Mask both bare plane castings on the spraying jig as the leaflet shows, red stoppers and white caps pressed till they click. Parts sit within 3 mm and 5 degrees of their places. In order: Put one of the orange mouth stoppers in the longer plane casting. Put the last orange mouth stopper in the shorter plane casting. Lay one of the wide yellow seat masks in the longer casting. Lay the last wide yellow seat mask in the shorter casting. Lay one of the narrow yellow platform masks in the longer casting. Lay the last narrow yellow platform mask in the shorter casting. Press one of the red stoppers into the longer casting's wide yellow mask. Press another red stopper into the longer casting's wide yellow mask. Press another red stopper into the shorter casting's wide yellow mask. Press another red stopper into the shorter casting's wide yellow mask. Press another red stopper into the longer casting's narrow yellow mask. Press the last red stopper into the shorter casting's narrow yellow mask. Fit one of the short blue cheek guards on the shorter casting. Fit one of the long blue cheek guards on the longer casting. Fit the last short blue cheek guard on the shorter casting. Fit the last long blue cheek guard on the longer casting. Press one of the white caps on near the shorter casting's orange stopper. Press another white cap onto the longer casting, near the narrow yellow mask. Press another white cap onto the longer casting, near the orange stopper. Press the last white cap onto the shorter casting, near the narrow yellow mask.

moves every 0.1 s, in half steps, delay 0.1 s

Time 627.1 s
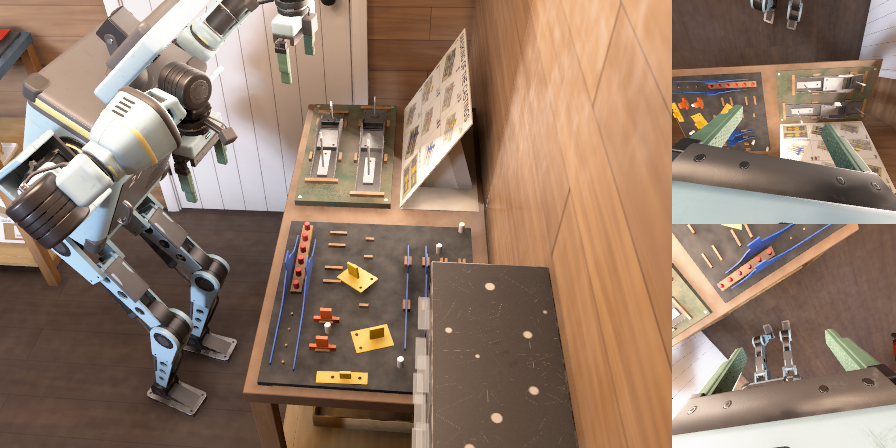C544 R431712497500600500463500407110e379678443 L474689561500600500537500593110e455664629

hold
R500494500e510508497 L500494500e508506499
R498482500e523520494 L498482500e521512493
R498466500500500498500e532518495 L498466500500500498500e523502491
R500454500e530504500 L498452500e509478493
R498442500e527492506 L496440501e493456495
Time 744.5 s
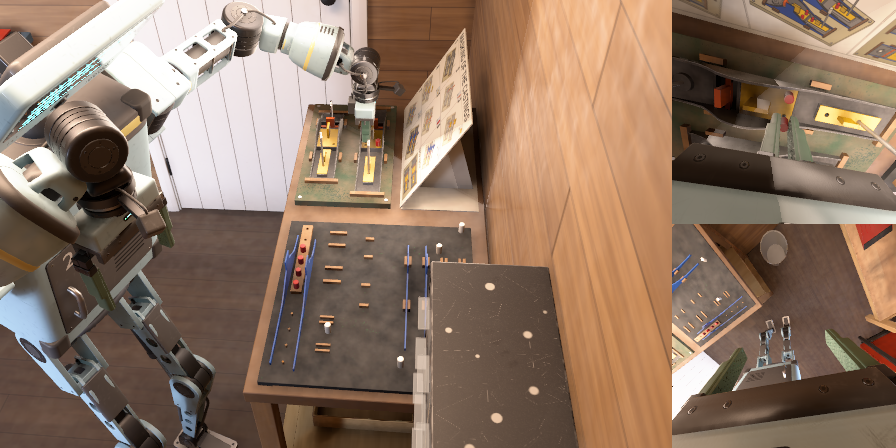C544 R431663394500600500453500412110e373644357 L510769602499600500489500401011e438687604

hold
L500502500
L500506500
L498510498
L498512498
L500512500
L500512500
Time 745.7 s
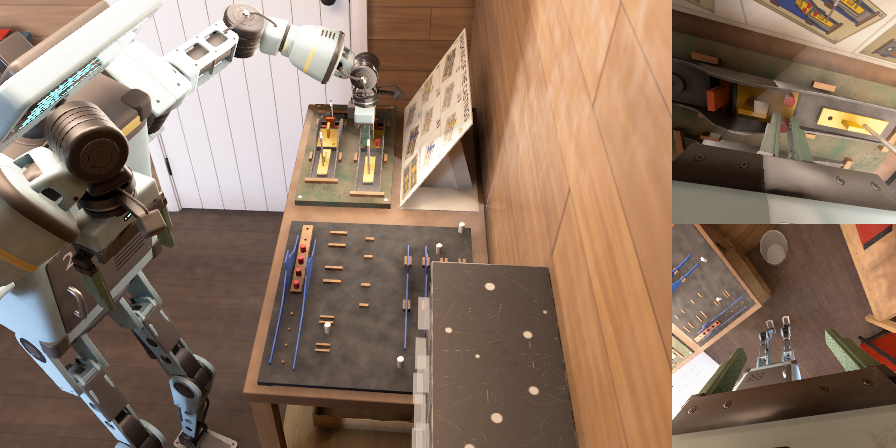C544 R431663394500600500453500412110e373644357 L510772602499600501489500401011e439688603

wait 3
L500498500
L500496500
hold
L498498500
L496502501
L498504500
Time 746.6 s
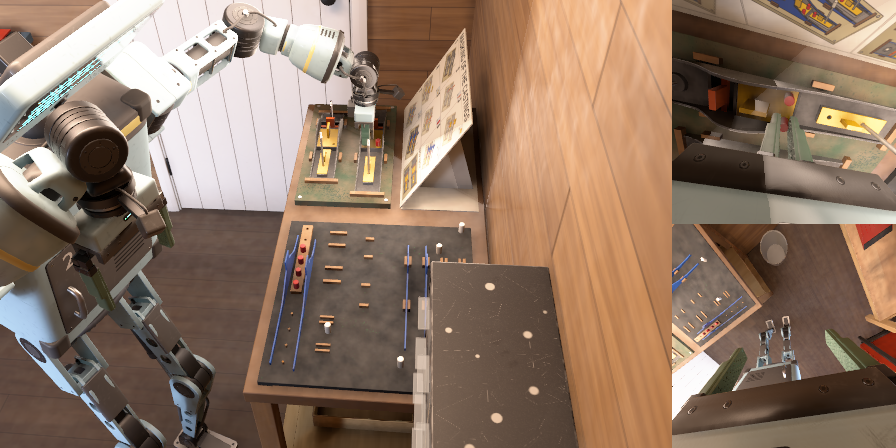C544 R431663394500600500453500412110e373644357 L510772602499600500489500401011e439688604

L500506500
L500508500
hold
hold
L498502498
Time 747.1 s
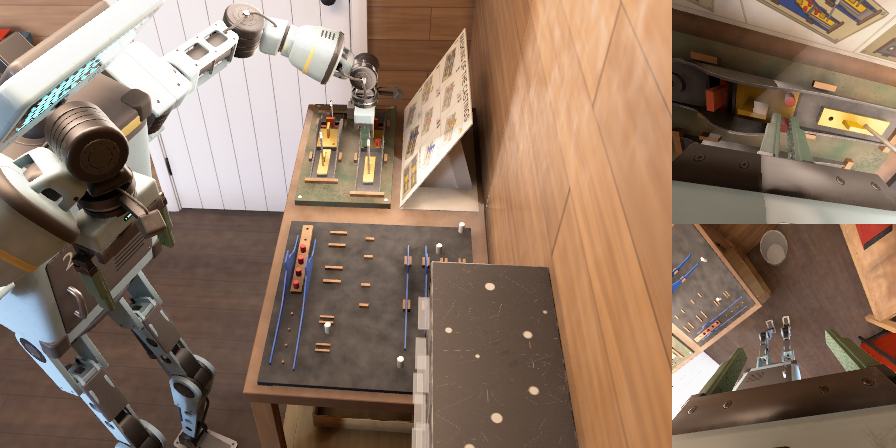C544 R431663394500600500453500412110e373644357 L510773602499600501489500401011e439688604

L498504498
L498508498
L498512498
L498516498
L498520498
L498524498
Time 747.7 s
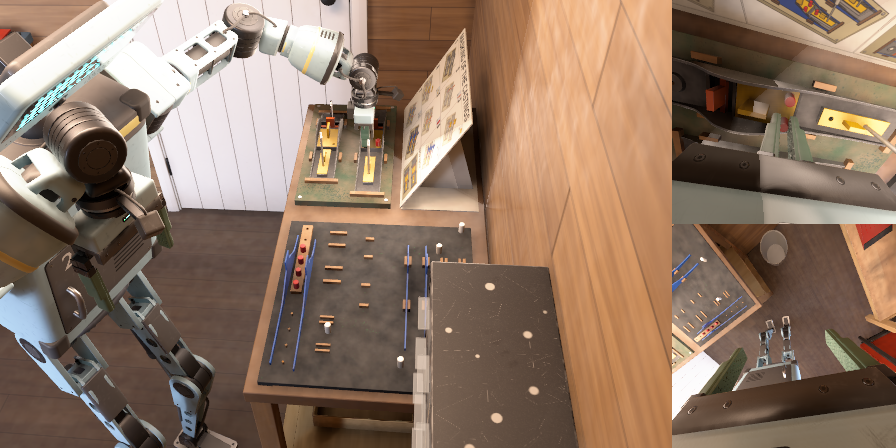C544 R431663394500600500453500412110e373644357 L510773602500600501490501401011e439688604

L500502502500500500500
L500500500
hold
L500500500500500500500
hold
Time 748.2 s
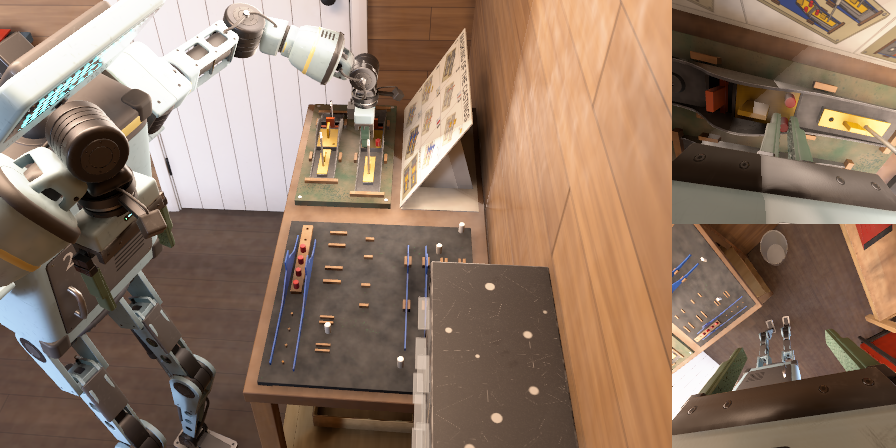C544 R431663394500600500453500412110e373644357 L510773602500600501490501401011e439688604

hold
L498498498
L498496498
hold
hold
L498498498498500500510
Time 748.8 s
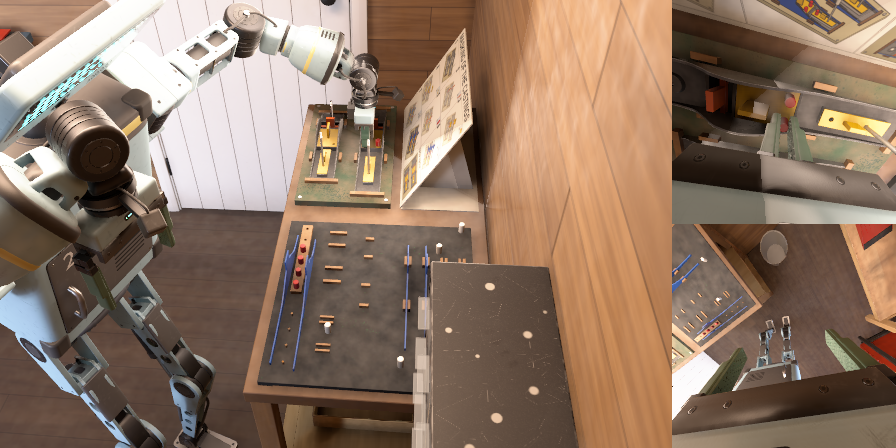C544 R431663394500600500453500412110e373644358 L510773602500600501490501401011e439688604

L498498498498500500508
hold
hold
L500498500
L500494500
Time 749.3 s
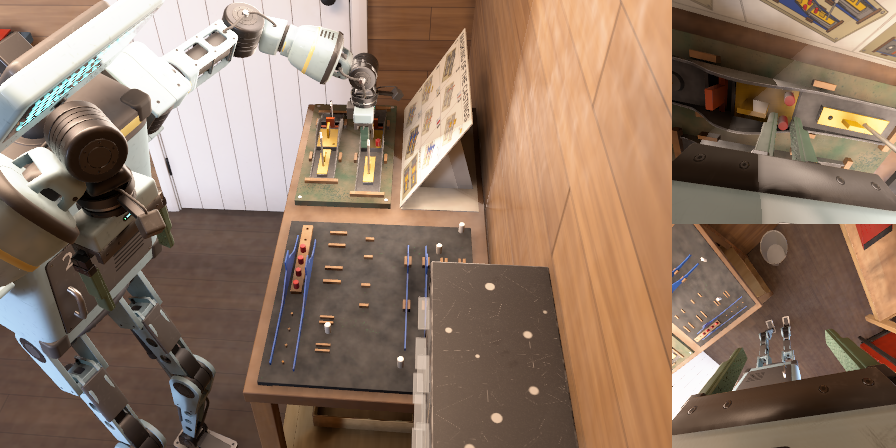C544 R431663394500600500453500412110e373644357 L509773601500600500490500401019e439688604

L500488500
L500480500
L499466496
L497454490
L488452475
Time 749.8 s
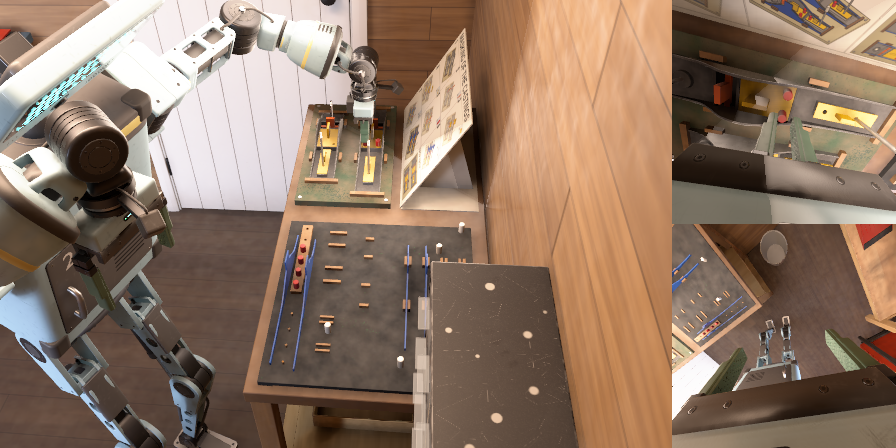C544 R431663394500600500453500412110e373644357 L509767601500600500490500401019e437686604

L482458458500500502507
L474466437
L468474420
L462480411
L459486405
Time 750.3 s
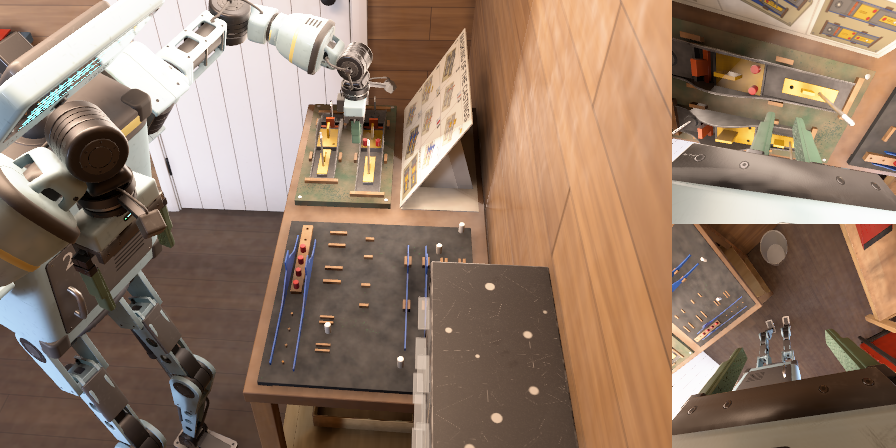C544 R431663394500600500453500412110e373644358 L503757585500600500490500401026e432682607

L459490403
L459494399
L459500399
L459502401500502502500
L459502401
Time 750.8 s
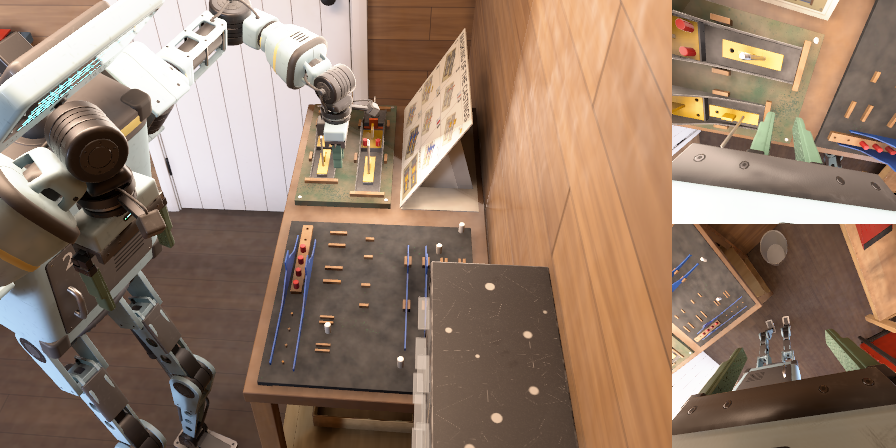C544 R431663394500600500453500412110e373644358 L491755559500600501490500401026e433681606

L459502403498502500500
L459506403
L459508401
L459512401
L459516403e558548453
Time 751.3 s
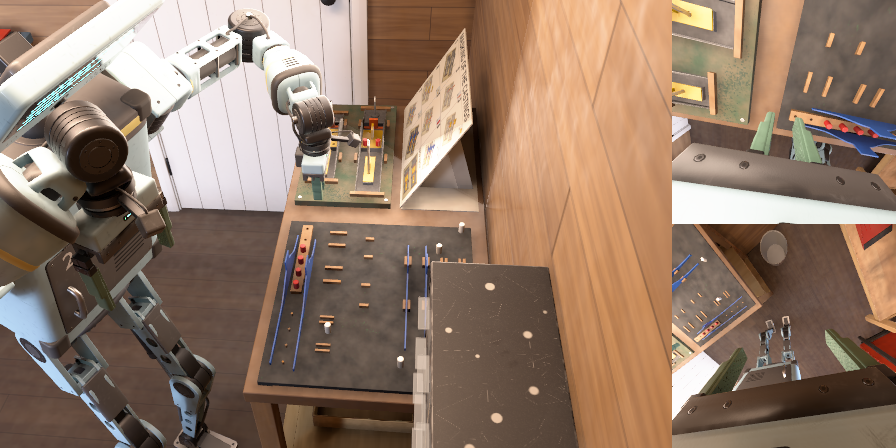C544 R431663394500600500453500412110e373644358 L480757532499600500488500401026e443690601

L462522411e555544449
L468524422
L475532441
L482534458
L491528477
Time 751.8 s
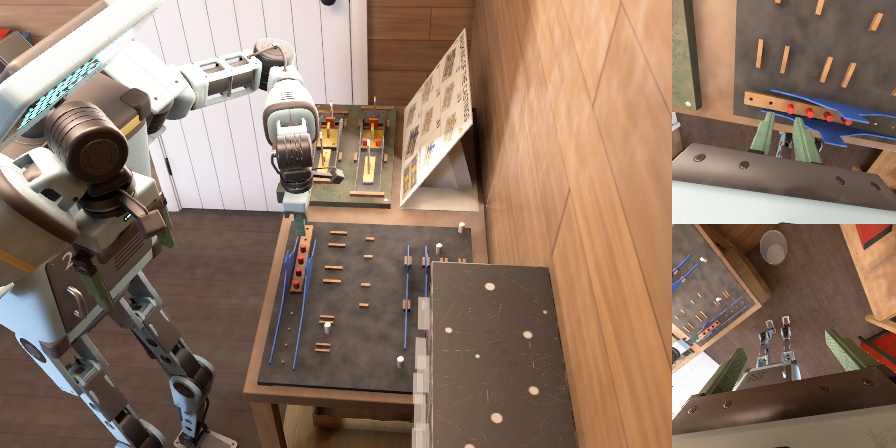C544 R431663394500600500453500412110e373643358 L471763511499600500488500401026e457702588

L497520490
L498512498
hold
hold
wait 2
L500510500
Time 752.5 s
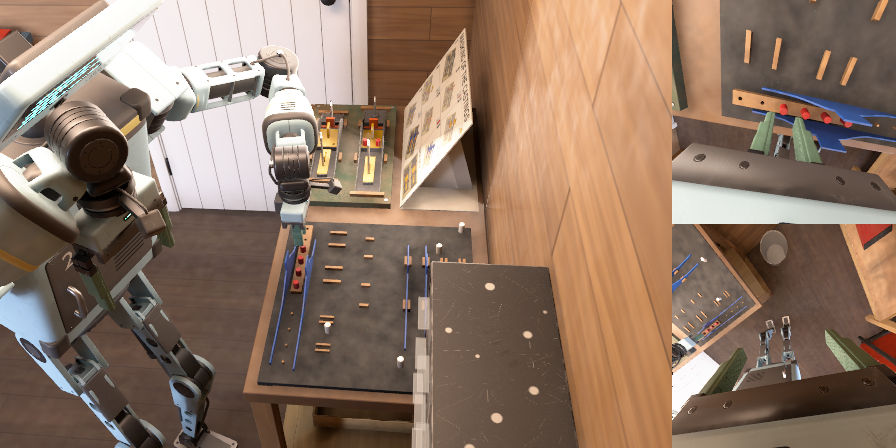C544 R431663394500600500453500412110e373643358 L470767509499600500488499401026e458706585

L502524500
L502534502502500500500
L500538502
L500532500
L500522500
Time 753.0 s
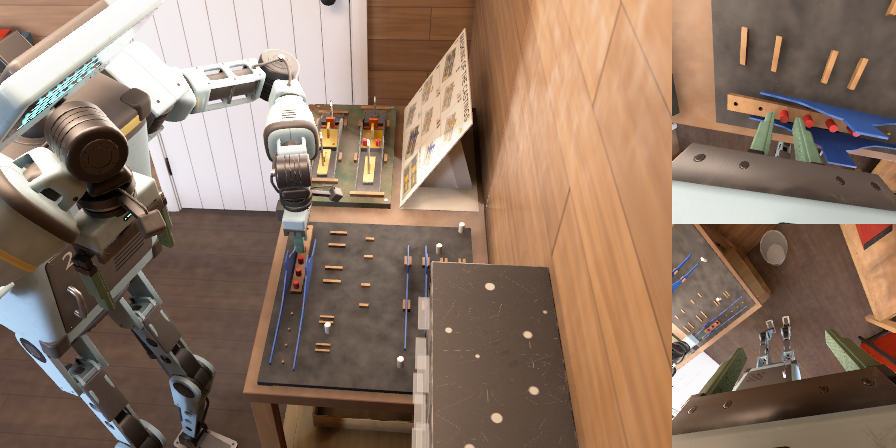C544 R431663394500600500453500412110e373644358 L470774510499600500488500401026e458708585

L500510500
hold
hold
L500500500500500500474
hold
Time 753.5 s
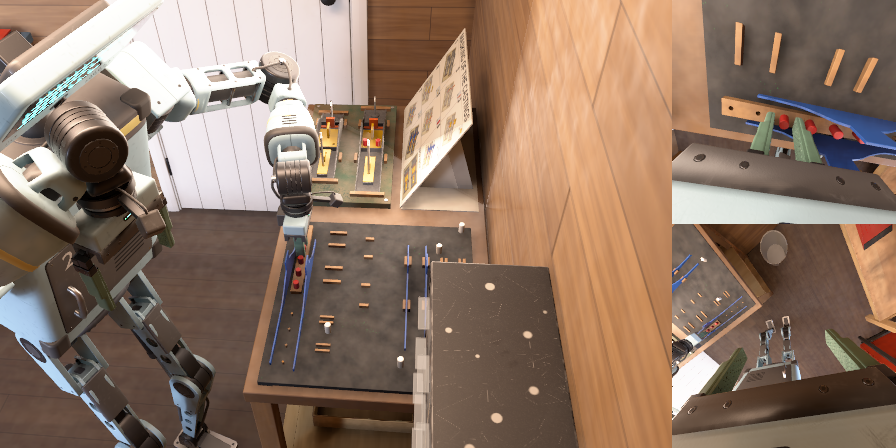C544 R431663394500600500453500412110e373643358 L470777510499600500488500401026e458709584

hold
hold
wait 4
L500488500
L500472500
L501450504
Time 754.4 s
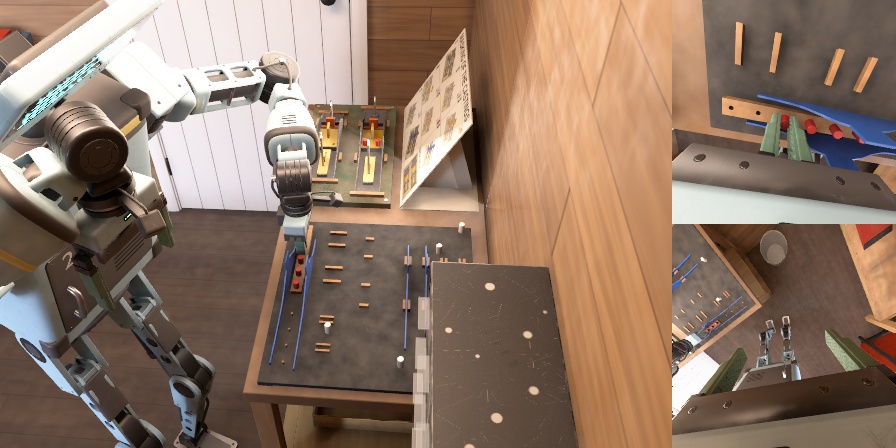C544 R431663394500600500453500412110e373644358 L470776510499600500488500401011e458709584

L501432510
L503422522
L505422536
L508428551
L512436565
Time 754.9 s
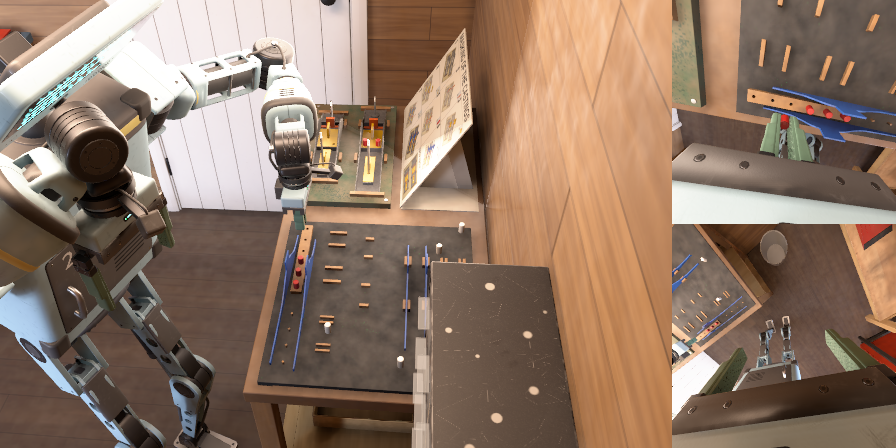C544 R431663394500600500453500412110e373643358 L471758514500600500488500401011e456701589

L514444577
L515452585
L516460595
L517468601500498500500
L517476603e420456536
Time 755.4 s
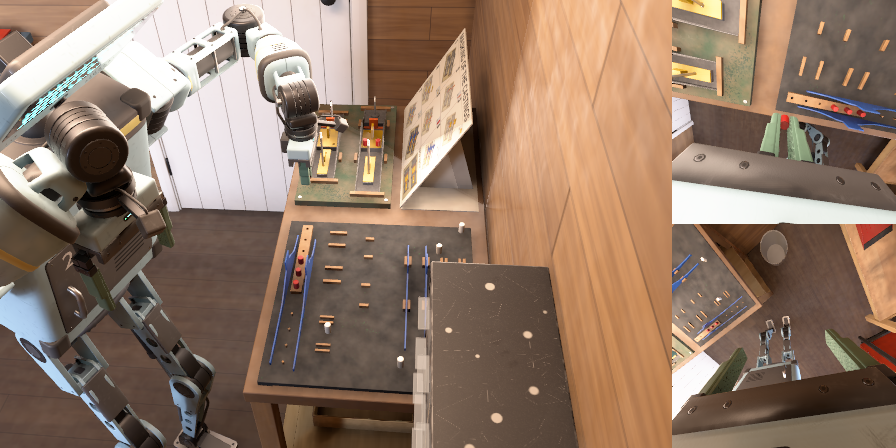C544 R431663394500600500453500412110e373644358 L475743535499600500488500401011e439686603

L518484605
L520488604
L520492604
L518498607
L518506605e459488508
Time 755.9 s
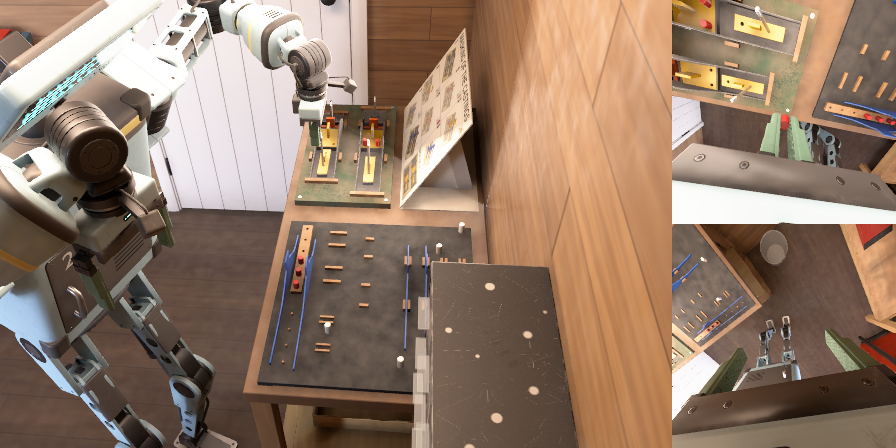C544 R431663394500600500453500412110e373644358 L480739564499600500489500401011e420675610

L517514601
L518522594
L514528583
L512536569
L511546559
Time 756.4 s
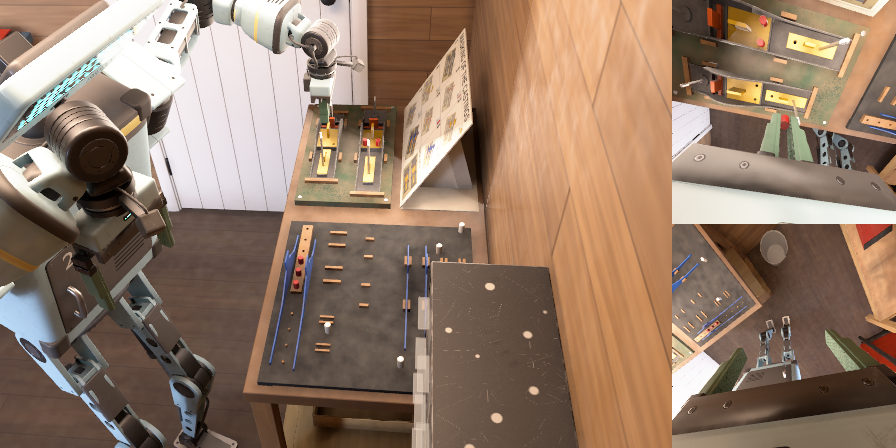C544 R431663394500600500453500412110e373644357 L485743590499600500489500401011e413673612

L510556551
L508568541
L505576532e520520499
L503572520e520522499
L501558510
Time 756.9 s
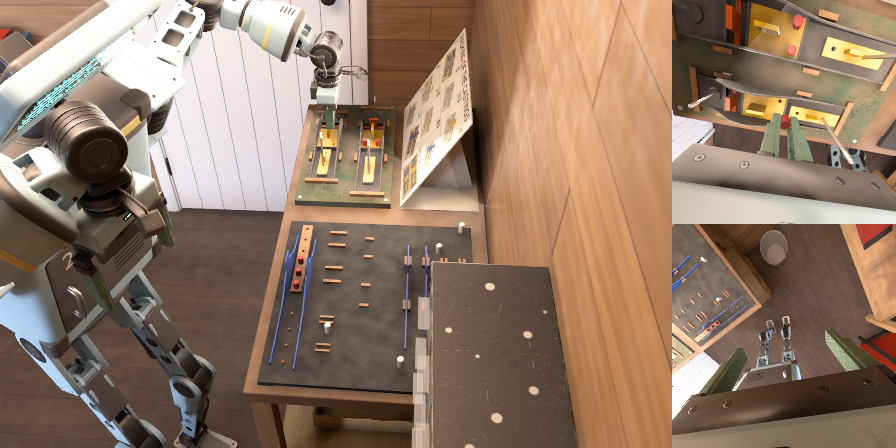C544 R431663394500600500453500412110e373644358 L487760603499600500489500401011e417675611

L501540504
L500524500
L500510500
hold
hold
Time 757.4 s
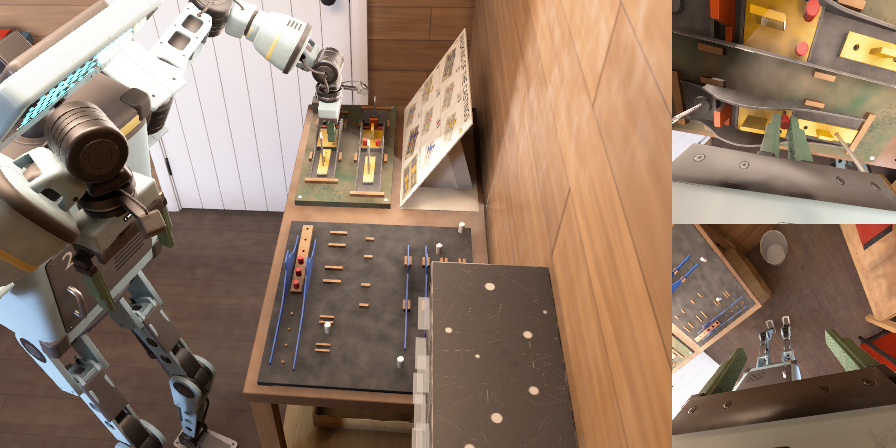C544 R431663394500600500453500412110e373643358 L487769604499600500489500401011e420678611

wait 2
L500502500
L500506500500498500500
L500510500
L500512500
L500512500
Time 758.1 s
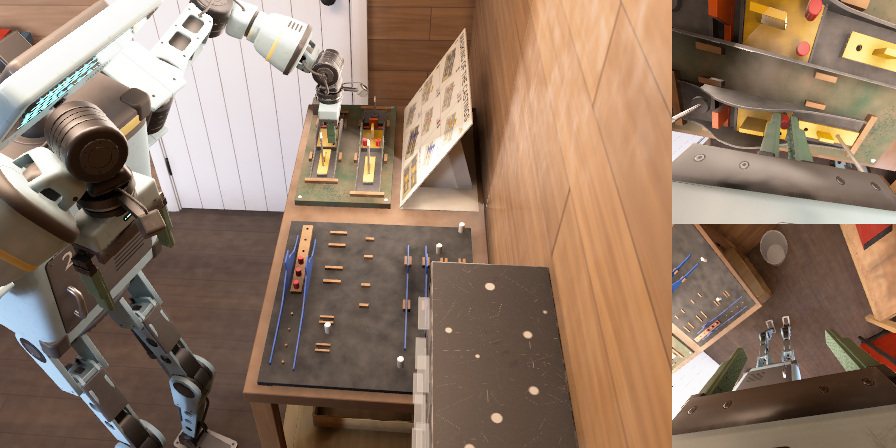C544 R431663394500600500453500412110e373643358 L487771604499600500490500401011e421678611

L500510500
L500508500
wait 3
L500502500
L500506500
L500510500
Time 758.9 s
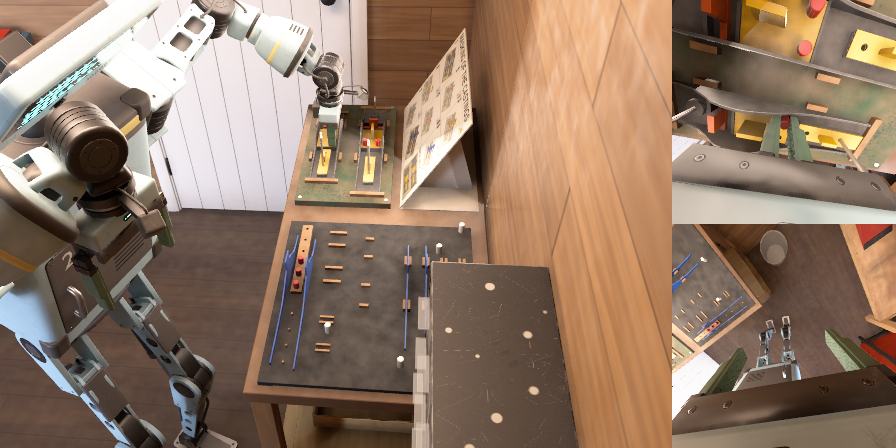C544 R431663394500600500453500412110e373643358 L487773604499600500490500401011e422679610

L500514500
L500518500
L500524500
L502502502
L502500500
